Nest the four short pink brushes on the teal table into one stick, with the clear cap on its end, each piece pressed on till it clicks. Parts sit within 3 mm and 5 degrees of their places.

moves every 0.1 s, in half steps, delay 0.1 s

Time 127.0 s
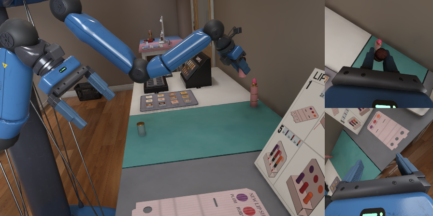C522 R454554385561579492449531420094e374571408 L574571506556578528544500410029e468558498

hold
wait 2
L517498508
L537498517
L550500525
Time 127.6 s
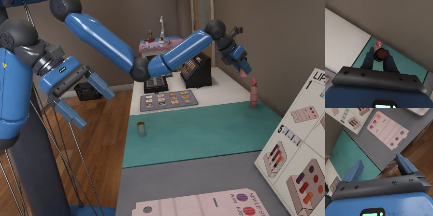C522 R454554385561579492449531420094e374571408 L578571508556578528544500410029e471555499

L557504528
L548516524
L531528516
L515532506
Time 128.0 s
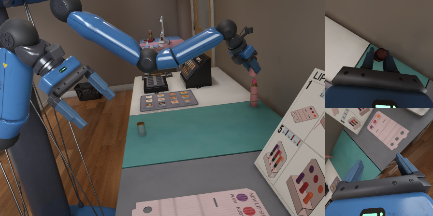C522 R454554385561579492449531420094e374571408 L588575513556578528544500410029e477548501

L502530502
L498530500
L498530500
L500528500498500502500
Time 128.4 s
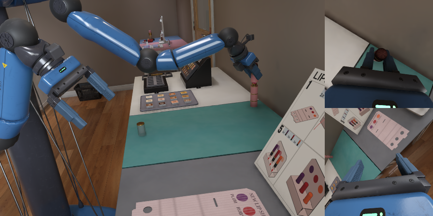C522 R454554385561579492449531420094e374571408 L588582513556578528544500410029e476549501

L500528500
L500530500498500502500
L496540499499500506500
L498552498499500508500
